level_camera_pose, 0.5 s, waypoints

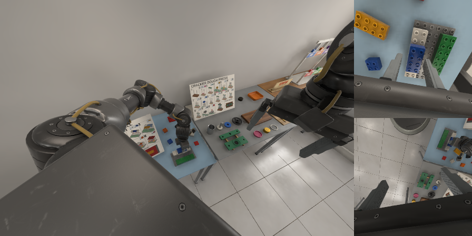R 247 256 152, 0 100 0, -78 0 62, 110. L 36 741 366, 1 100 1, 34 0 -94, 44. Base. Camera 807, 0 77 64, 100 0 0
R562564288500600500422500562110 L509685341501600501534500406044 B500500500

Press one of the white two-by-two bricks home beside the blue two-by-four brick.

L528688374500600500480500402051
